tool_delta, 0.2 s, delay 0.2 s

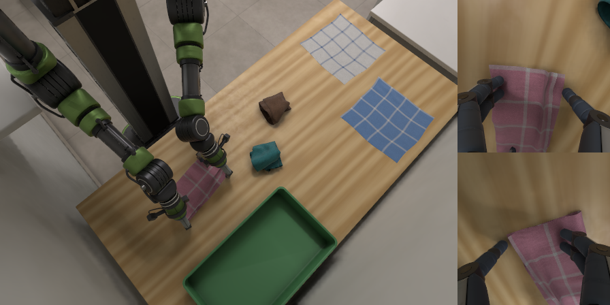R -155 952 123, 1 100 -2, -53 2 85, 84, tips 0 -51 145, 12 50 147, -12 50 147. L -41 953 282, 1 100 -1, 79 -1 -62, 94, tips 0 55 145, 12 -55 146, -12 -56 147. Base. Camera 1750, 1 94 33, 100 -1 0

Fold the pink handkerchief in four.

R500492502500500500495t500500500i500496501m500496501 L501507501499500500494t500500500i500506501m500506501
